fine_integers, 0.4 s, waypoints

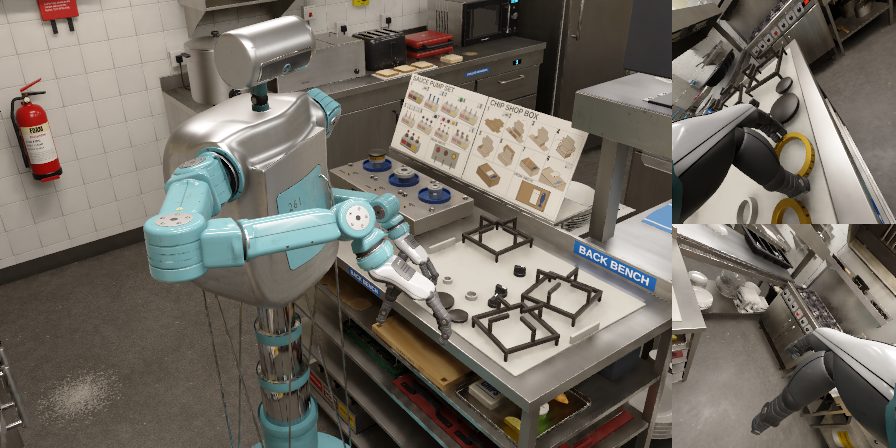R 491 -283 319, 0 0 -100, 100 0 0, 96, tips 15 -12 123, 21 106 124, 4 106 125. L 285 262 25, 0 0 -100, -98 18 0, 71, tips 16 -4 124, 21 -90 125, 4 -89 125. Base. Camera 817 -1127 1006, -43 77 -47, 89 46 -5
49127,-28257,31897,-22211,-22217,2,9600,1504,-1202,12307,2121,10563,12425,405,10632,12533,28549,26246,2471,-20103,24133,-5,7109,1554,-361,12446,2065,-9028,12549,366,-8912,12510,0,0,0

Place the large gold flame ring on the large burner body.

49124,-28266,31929,-22207,-22220,-1,9600,1500,-1198,12308,2123,10560,12426,403,10630,12534,28579,26269,2273,-20104,24115,-9,4865,1637,-3107,12238,2077,-7143,12439,410,-7781,12429,5,-1,0
